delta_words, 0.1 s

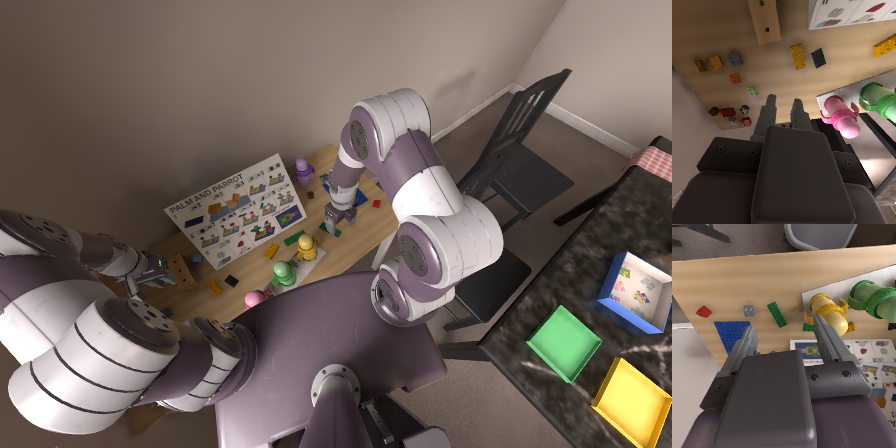R 16 700 377, -1 100 0, -69 -1 -72, 80. L -486 694 181, 1 100 0, 95 -1 32, 24. Base. Camera 939, 0 89 46, 100 0 0

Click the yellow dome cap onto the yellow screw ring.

R right 50 up 13 away 12 cw 9 tipright 1 L right 0 tipaway 0 B500500500
